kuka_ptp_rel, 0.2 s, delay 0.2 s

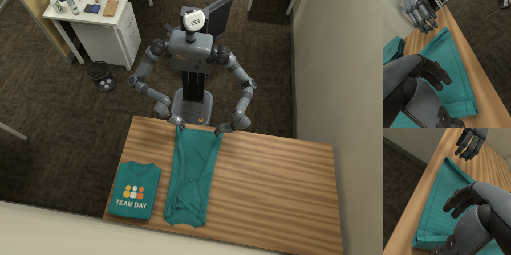R joints 35 37 -38 114 68 -76 -19, 502 -17 93, -1 0 -100, 18 98 -1, 62, tips 17 7 123, 27 86 125, 6 86 125, -16 86 121. L joints 13 50 0 106 87 -93 -56, 503 306 89, 0 -1 -100, -16 99 -1, 62, tips 17 -7 124, 27 -85 125, 6 -86 125, -16 -86 121. Torso joints 580. Base. Camera 1164 199 1557, -41 -7 -91, -17 99 0

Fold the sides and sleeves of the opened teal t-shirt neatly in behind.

R: PTP_REL {A1 -0.32, A2 0.03, A3 -0.21, A4 -0.25, A5 -0.02, A6 0.34, A7 -0.65}
R: GRIP(55.1)
L: PTP_REL {A1 -0.35, A2 -0.19, A3 -0.23, A4 -0.06, A5 -0.32, A6 0.37, A7 -0.33}
L: GRIP(54.7)
L: SET_thumb({thumb_x -0.3, thumb_y -1.4, thumb_z 0.0})
L: SET_middle({middle_x 0.0, middle_y 1.0, middle_z 0.0})
